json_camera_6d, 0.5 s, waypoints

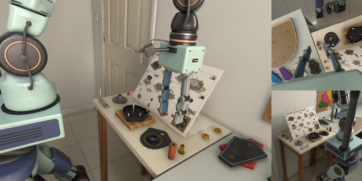R 100 56 454, -6 92 38, -49 -36 79, 51. Base. Camera 416, 5 -92 -39
{"arm": {"position": [0.100, 0.056, 0.454], "rotation": [-0.869, 0.143, -0.474, -0.491, -0.359, 0.793], "gripper": 0.051}, "base": [0.000, 0.000, 0.000]}

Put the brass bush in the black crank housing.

{"arm": {"position": [0.165, 0.155, 0.546], "rotation": [-0.859, 0.161, -0.486, -0.511, -0.353, 0.784], "gripper": 0.050}, "base": [0.000, 0.000, 0.000]}
